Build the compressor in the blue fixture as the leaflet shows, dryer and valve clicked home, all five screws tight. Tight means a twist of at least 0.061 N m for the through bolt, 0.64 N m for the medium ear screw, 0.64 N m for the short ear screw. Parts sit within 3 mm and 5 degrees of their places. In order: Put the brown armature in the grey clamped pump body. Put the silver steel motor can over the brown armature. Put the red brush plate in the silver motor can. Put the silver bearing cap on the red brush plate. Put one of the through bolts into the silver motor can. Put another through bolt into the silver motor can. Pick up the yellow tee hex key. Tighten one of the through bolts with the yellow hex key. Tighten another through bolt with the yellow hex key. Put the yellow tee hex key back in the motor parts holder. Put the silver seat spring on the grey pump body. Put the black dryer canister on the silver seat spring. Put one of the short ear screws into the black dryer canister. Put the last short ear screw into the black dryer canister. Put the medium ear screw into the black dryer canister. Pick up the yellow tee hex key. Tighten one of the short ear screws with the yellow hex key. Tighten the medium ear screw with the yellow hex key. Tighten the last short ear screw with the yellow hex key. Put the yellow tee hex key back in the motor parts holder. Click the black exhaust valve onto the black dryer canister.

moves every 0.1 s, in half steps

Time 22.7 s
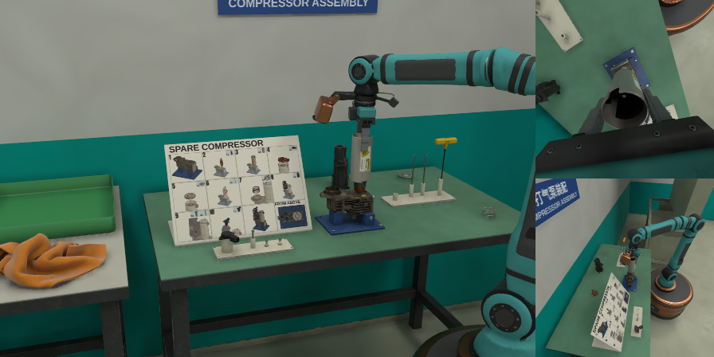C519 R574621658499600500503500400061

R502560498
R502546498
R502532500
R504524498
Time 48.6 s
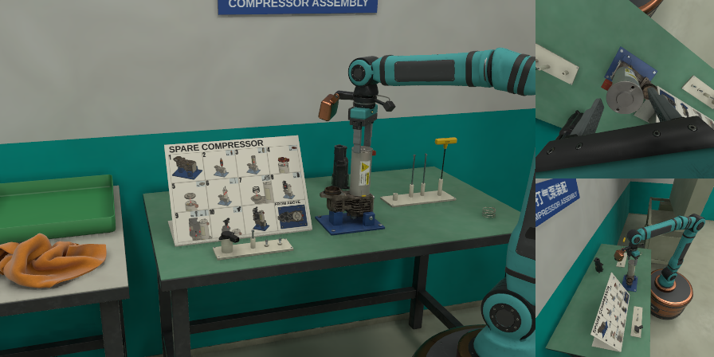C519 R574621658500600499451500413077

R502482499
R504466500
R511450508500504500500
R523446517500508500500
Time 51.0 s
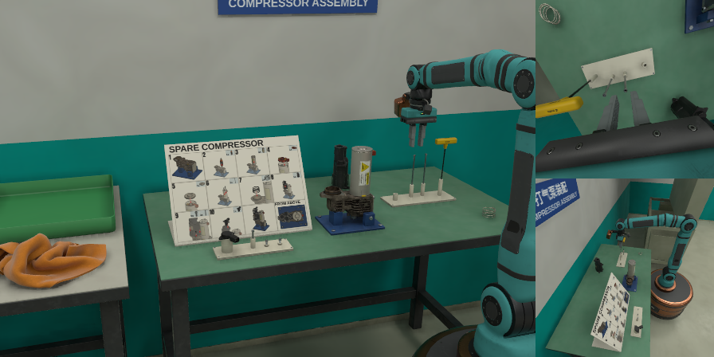C519 R629633712500600500404500473022

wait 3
R499498498
hold
hold
R499512498
R499526498
R499538496
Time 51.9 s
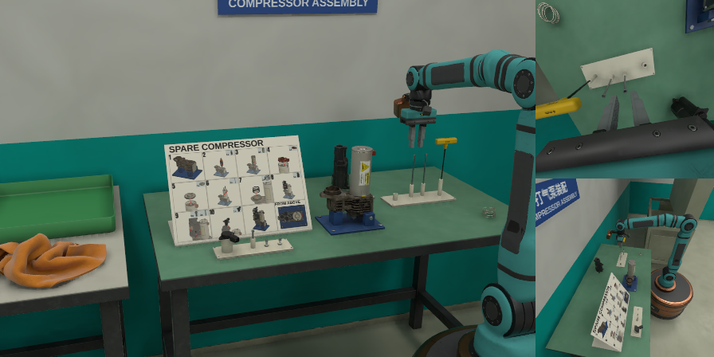C519 R629635712500600500404500473022

R499542496
R501538496
R501530498
R501520498
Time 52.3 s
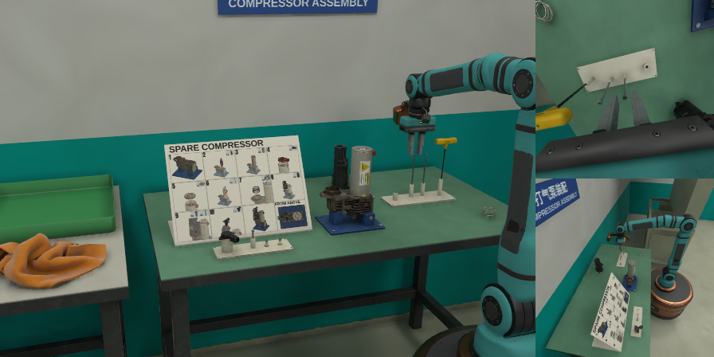C519 R629641712500600500404500473022

hold
hold
hold
hold
R501498498500500500478
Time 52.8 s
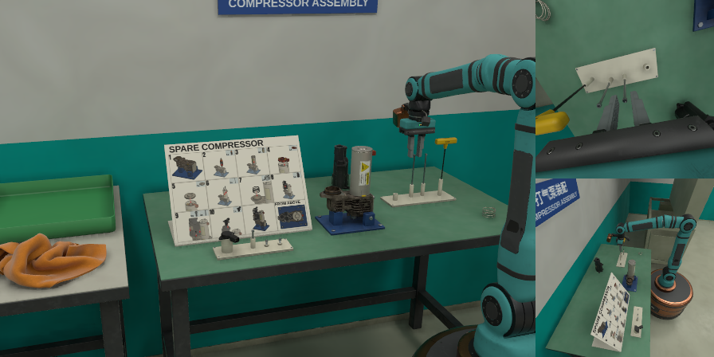C519 R629642712500600500404500473022

hold
hold
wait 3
R501482498
R501464498
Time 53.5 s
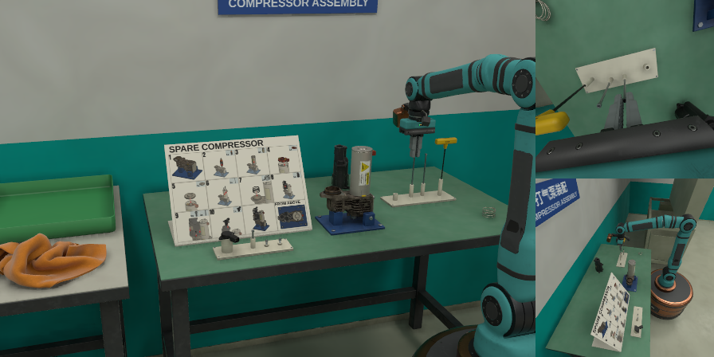C519 R629642712500600500404500473007

R501438498
R499418498
R492406491
R480400482
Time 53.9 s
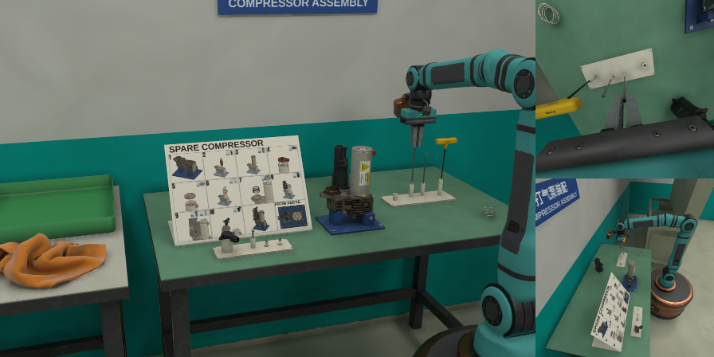C519 R629632712500600500404500473007

R462396466
R443392451
R429390436
R420392429
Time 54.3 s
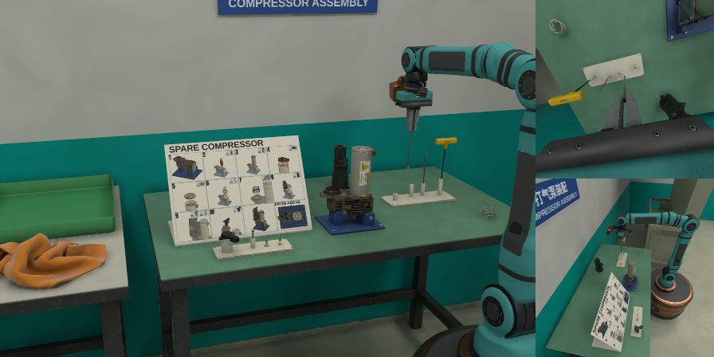C519 R622616706500600500404500473007

R416396424
R412400423
R408402420
R407406417
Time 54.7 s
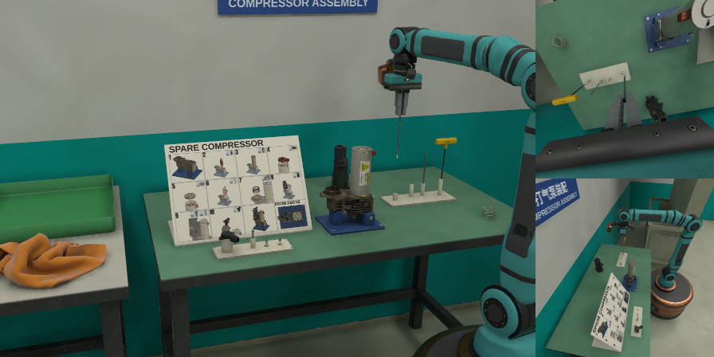C519 R610602696500600500404500473007

R405410417
R403412416
R403416416
R402420414
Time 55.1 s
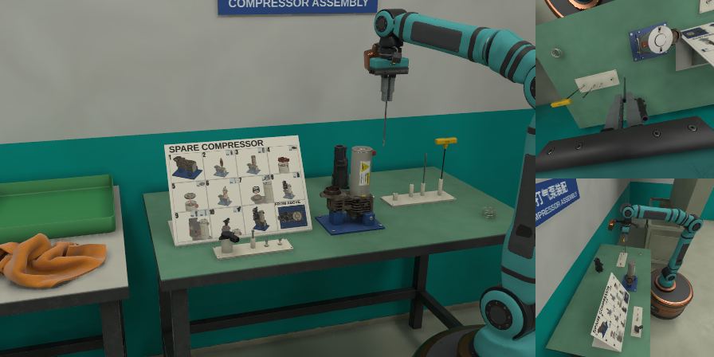C519 R594587682500600501404500473007

R400426413
R400436413
R412458423498498501500
R429482436
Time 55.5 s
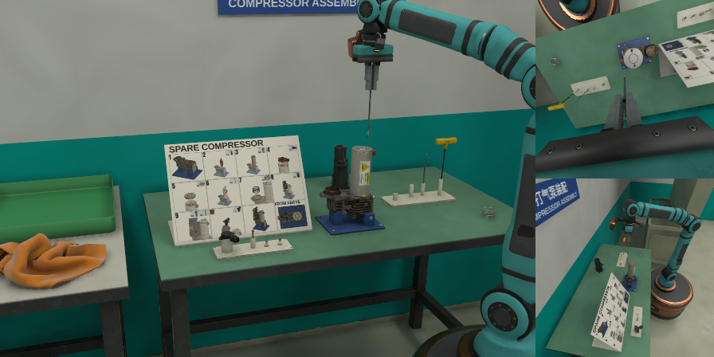C519 R579577670500600501404500472007

R454510458
R474528476499500502500
R489528488
hold
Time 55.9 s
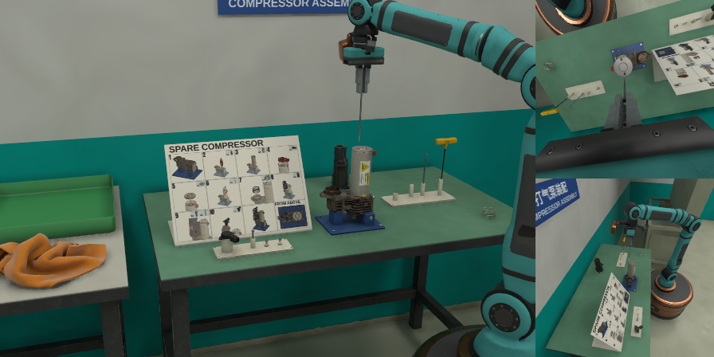C519 R573579664500600500404500472007

hold
R502500499
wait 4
R504498499
hold
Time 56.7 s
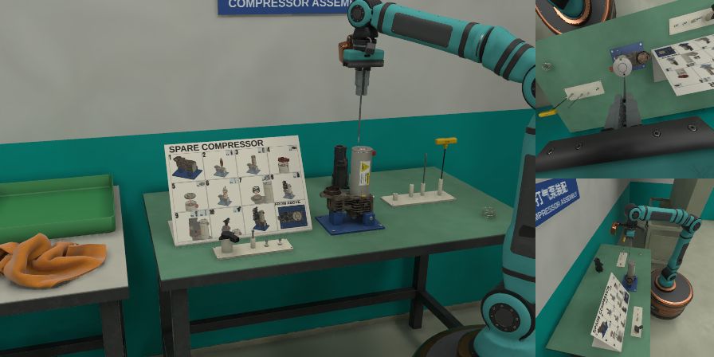C519 R572580664499600500404499472007

hold
R504504499
R505510497
R505514497
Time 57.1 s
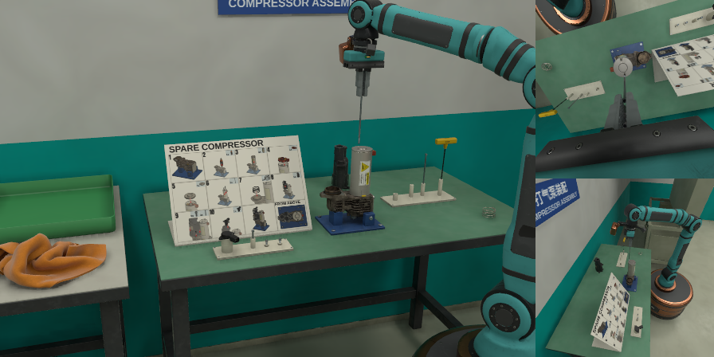C519 R573581664500600500404500472007

R503514497
R502514499
R502514499
hold
